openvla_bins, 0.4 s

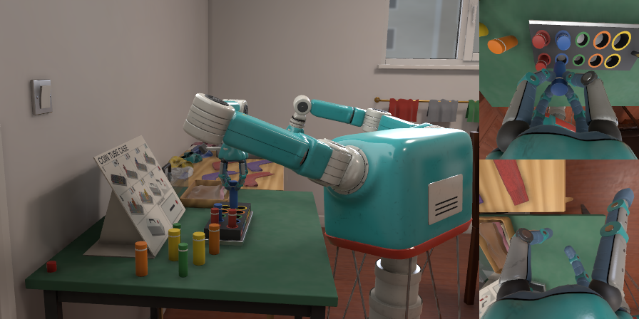R 199 -16 1864, -21 92 34, 57 39 -72, 31, tips 0 -22 123, 90 0 114, 0 22 123, -96 0 108. L -18 74 1334, -1 98 19, -63 -15 76, 19, tips 0 16 123, 16 0 123, 0 -16 123, -17 0 122. Base. Camera 481, 1 -98 -19

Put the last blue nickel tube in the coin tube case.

128 128 128 128 128 128 62 128 128 128 128 128 128 128 128 128 128 128 128 130 153 137 127 130 128 9 128 128 128 128 128 128 128 128 128 128 128 128 128 128 128
